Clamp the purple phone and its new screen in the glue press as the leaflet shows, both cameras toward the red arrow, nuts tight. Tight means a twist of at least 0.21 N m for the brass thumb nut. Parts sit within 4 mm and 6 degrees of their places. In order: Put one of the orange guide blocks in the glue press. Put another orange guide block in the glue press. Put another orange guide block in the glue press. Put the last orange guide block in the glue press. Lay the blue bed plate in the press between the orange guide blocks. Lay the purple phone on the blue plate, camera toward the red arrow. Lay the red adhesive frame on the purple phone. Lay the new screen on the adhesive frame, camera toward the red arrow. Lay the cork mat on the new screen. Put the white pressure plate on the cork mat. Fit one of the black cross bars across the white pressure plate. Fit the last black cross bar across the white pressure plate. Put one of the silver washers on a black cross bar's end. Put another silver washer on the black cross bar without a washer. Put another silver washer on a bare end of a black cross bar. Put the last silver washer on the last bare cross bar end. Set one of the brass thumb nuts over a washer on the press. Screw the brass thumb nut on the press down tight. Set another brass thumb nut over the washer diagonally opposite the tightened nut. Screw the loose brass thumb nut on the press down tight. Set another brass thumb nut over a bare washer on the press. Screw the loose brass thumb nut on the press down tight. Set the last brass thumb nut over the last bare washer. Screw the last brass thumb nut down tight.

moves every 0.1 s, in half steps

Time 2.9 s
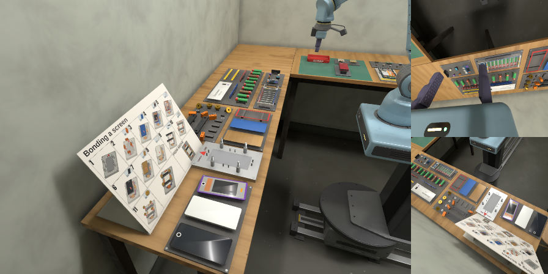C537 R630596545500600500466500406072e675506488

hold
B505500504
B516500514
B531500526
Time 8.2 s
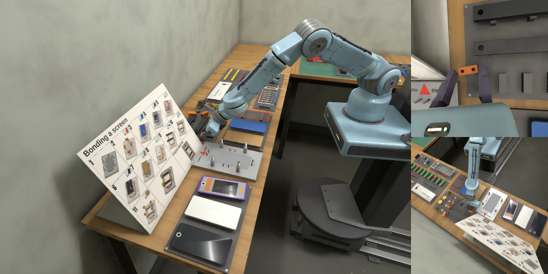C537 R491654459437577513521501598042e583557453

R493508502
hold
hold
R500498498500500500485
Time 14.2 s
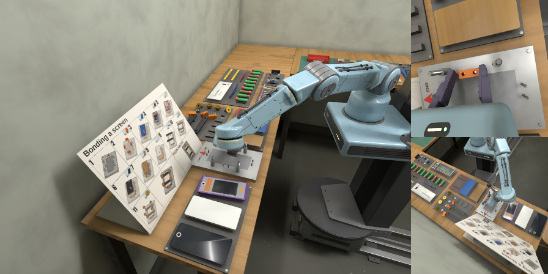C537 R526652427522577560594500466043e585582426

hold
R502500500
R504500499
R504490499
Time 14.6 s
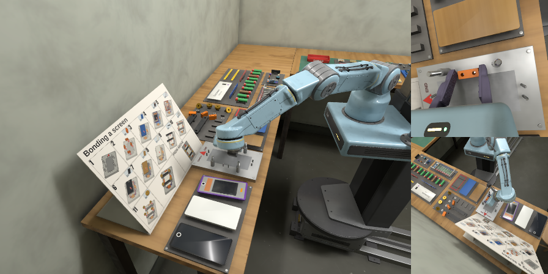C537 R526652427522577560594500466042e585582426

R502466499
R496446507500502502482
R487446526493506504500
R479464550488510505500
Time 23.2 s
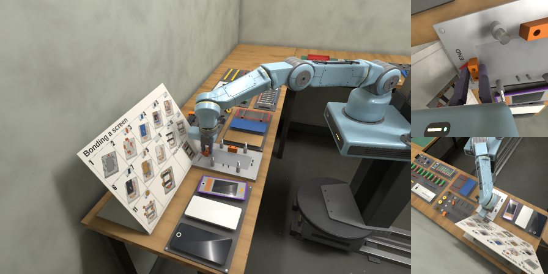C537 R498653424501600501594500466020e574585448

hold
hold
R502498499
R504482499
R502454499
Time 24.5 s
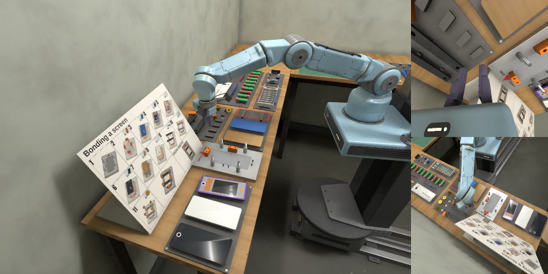C537 R499641454507600505566499425024e575570464

R501506605504552493500
R503508606503550495500
R503510604503548495500
R501516595504546493500
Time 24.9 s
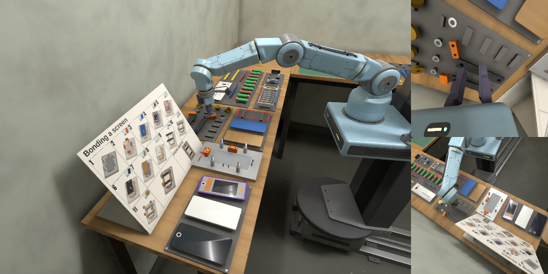C537 R500643478513599504533500405024e573573475

R499518570503534495500
R500514533500516498500
R501508504
hold
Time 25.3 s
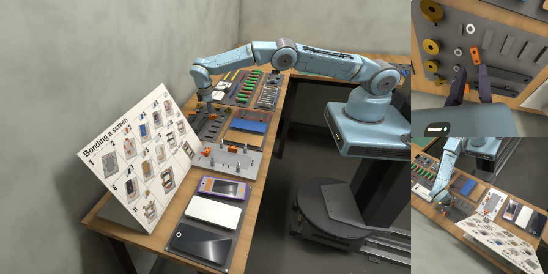C537 R500646490517599502512500401024e571578481

hold
hold
hold
hold
R502516499500498500496
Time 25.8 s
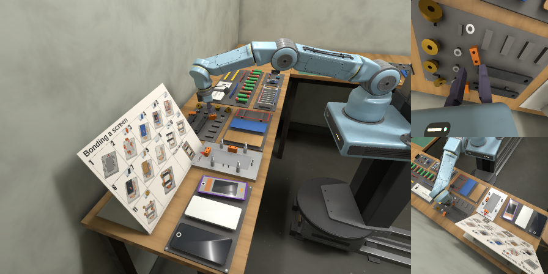C537 R500647490517599502513500401024e571578481

R502534499
R503536497
R504528499
R504522499
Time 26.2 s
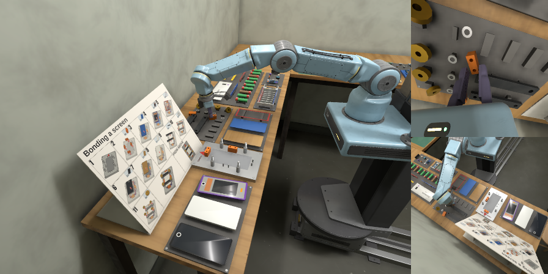C537 R501654489517599502514500401020e571580480

R504518501
R502510500
R500502502
hold
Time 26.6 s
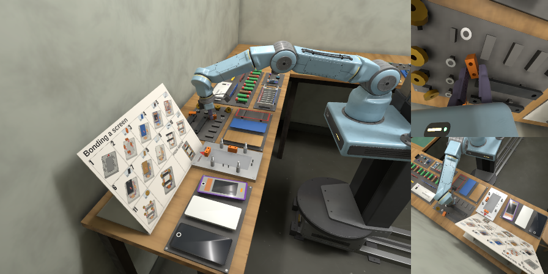C537 R501656489517599502514500401020e571581480

hold
R500500500500498498488
hold
R500500500500500500500
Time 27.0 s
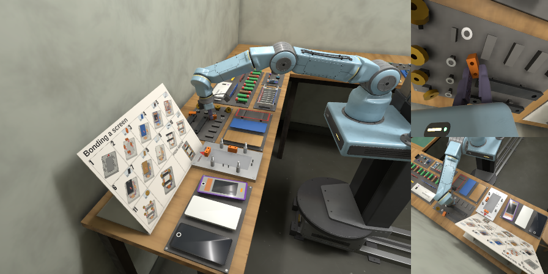C537 R501656490518598503514500401014e570582480

hold
hold
hold
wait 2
R500476500
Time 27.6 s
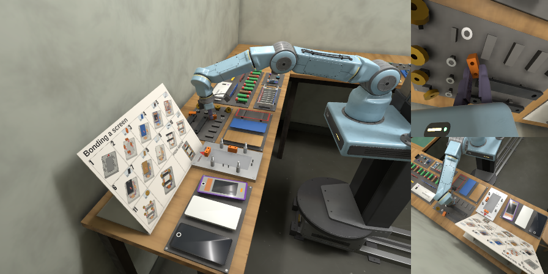C537 R501656490517598503514500401013e570581480

R500450498
R502434484500502500500
R506436467500506500500
R510454436500512500500
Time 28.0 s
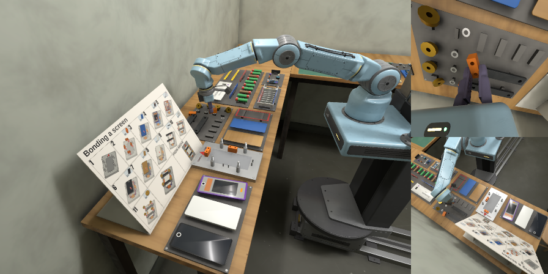C537 R502643486517598502512500401013e572573478

R511476412500516500500
R511488398500516498500
R513488398500516500500
R515490399500516500500
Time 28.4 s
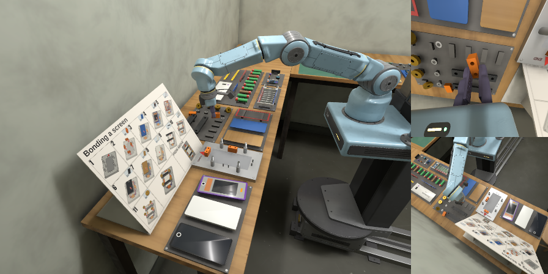C537 R504639465518598500500500400013e575568467

R513492396500518500500
R513494398500518500500
R513496398498516500500
R513498398498516500500
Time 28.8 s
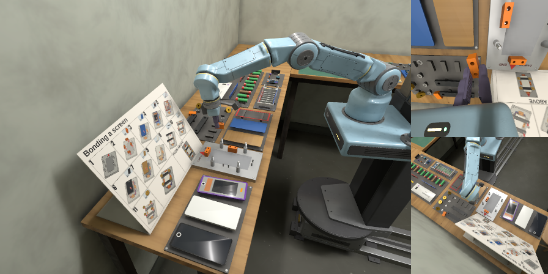C537 R507637442518598498487500401013e577568455

R511500396500518500500
R511500396500518500500
R513504398500516500500
R511508404500516502500
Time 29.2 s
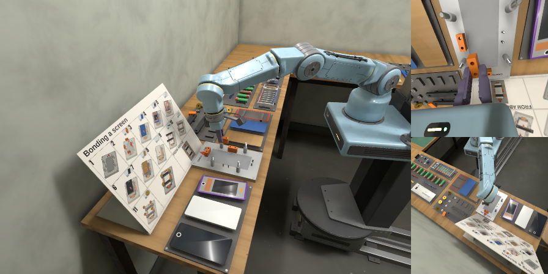C537 R510637422518598496475500403013e579574444

R511516412500514500500
R506534444498510500500
R500552473
R500542494
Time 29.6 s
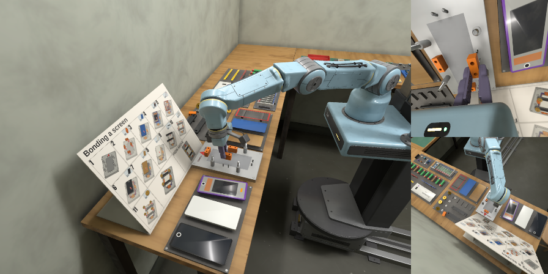C537 R511645406517598494466500406013e579583437

R500526498
hold
R500502502
hold
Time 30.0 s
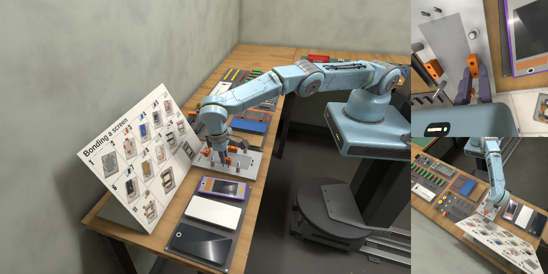C537 R512648406517598494466500406013e579584437

hold
hold
R498502500
hold
R498504500500500498500
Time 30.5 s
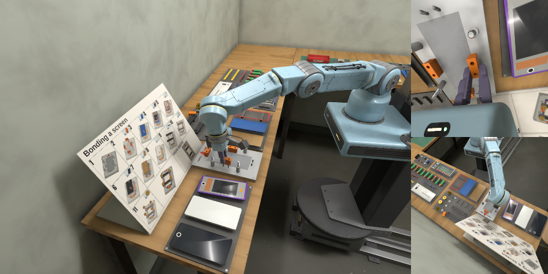C537 R511648406517598494466500406013e579585437

R500504500
R499508498
R500506498
R500510500
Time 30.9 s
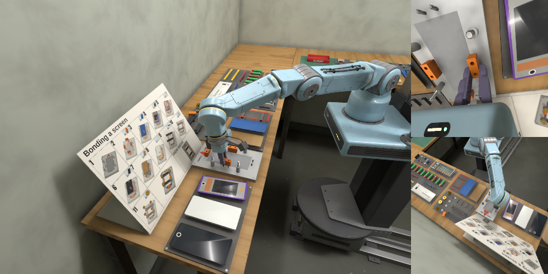C537 R511650406518598494466500406013e578588437

R500510500
R500510500
R500510500
R500510500
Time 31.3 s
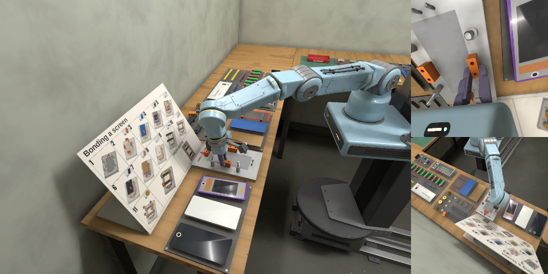C537 R511652406518598494466500406013e578589437

R500510500
R500508500
hold
hold
R500500500
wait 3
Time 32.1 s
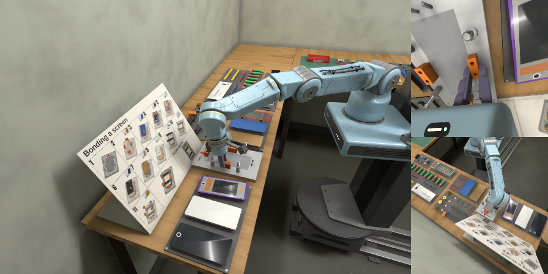C537 R511653406518598494466500406013e578590437

R500500500500500500510
R500502500500500500507
hold
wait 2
R500500498
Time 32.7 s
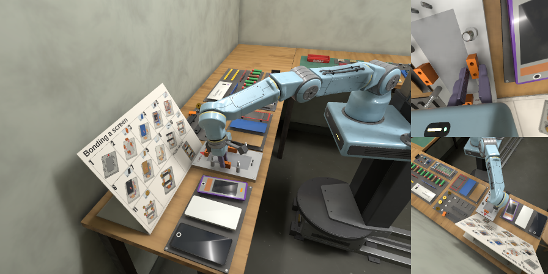C537 R511653406518598494466500406020e578590437

R500488498
R500462498
R500440506500498500530
R501436523501490502500
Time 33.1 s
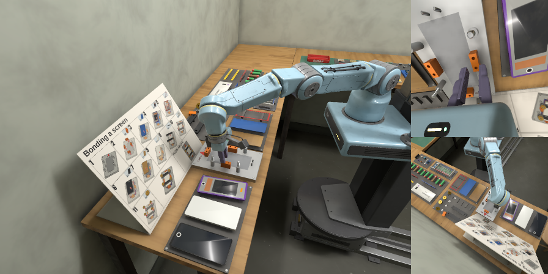C537 R511646406518598494467500406020e578586437

R495444546503480505500
R485468577504466507500
R476490597503456511500
R471498602503454513500
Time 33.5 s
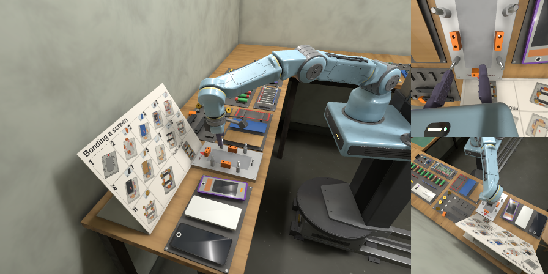C537 R508638421512599500490501400050e579572443

R471496600503452513500
R471498600503452513500
R471498600503454513500
R471498600501454513500
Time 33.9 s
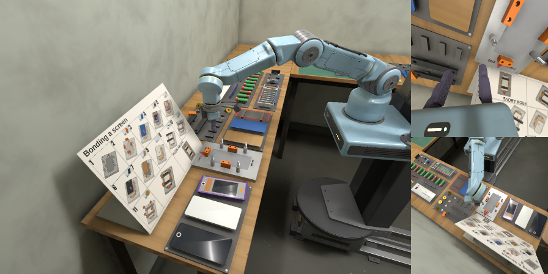C537 R502638443501600504526504403050e579564455

R471498600499452514500
R472500598497452514500
R472500596495454513500
R472504596495454511500
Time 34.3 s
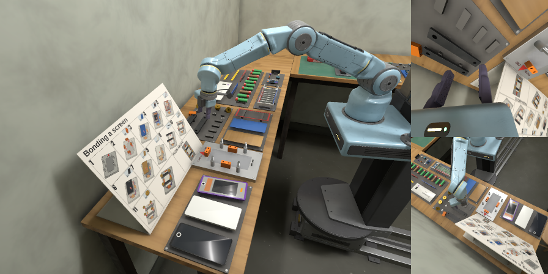C537 R495638465490600500558506419050e578560471

R472504596493454511500
R472508596491454510500
R472510596491452512500
R473512594491452510500
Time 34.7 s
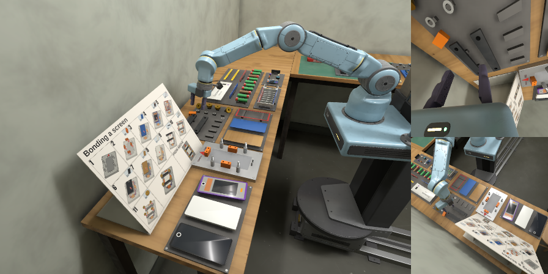C537 R489639487483598490583508444050e576565490

R474520586492458508500
R479532569492466506500
R486536548495476505500
R493526521497488503500
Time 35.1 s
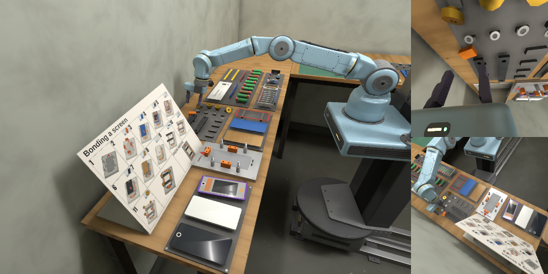C537 R485645503482596480594510467050e573580502

R499512504
hold
R500502500
hold
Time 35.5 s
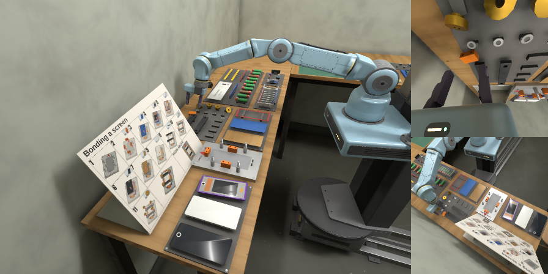C537 R485647503482596479594511469050e573581502

hold
hold
R497516497500498500496
R493534496
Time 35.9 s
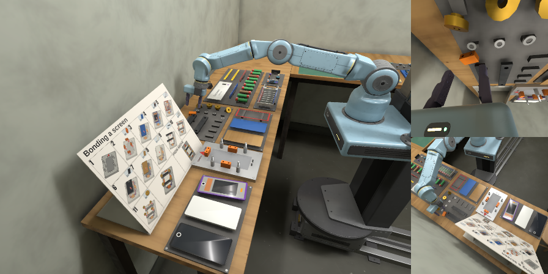C537 R484648503482596479594511469050e573582502

R493538496498498500500
R495528497500498500500
R495522495500498500500
R495520495
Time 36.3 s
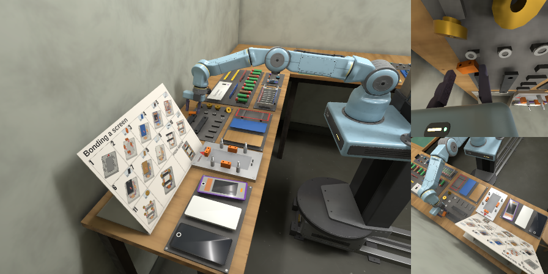C537 R483656502483596478595510471046e571590501

hold
R498502501
hold
R500502500500500500481
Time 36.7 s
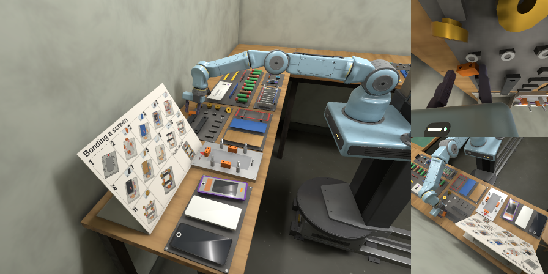C537 R483656502483596478595510470046e571592501

hold
hold
hold
hold
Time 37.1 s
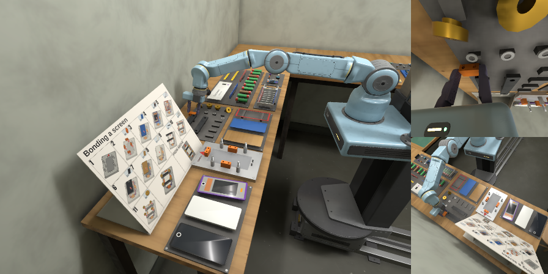C537 R483656502482596478595511470035e571592501

hold
hold
hold
R500476500
R503450497502498499500
